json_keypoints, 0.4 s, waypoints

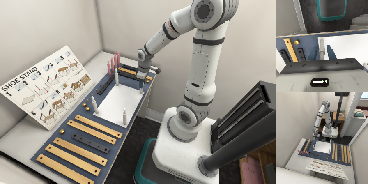R 361 -178 964, 0 0 -100, 2 100 0, 34. Base. Camera 198 428 1572, 20 -64 -74, -93 -35 6
{"arm": {"points": [361.2, -178.2, 1084.2, 360.8, -205.1, 964.2, 361.7, -151.3, 964.2]}, "base": [0.0, 0.0, 0.000]}

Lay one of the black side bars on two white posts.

{"arm": {"points": [375.9, -171.7, 1215.0, 375.3, -198.6, 1095.0, 375.7, -144.8, 1095.0]}, "base": [0.1, 0.0, 0.000]}
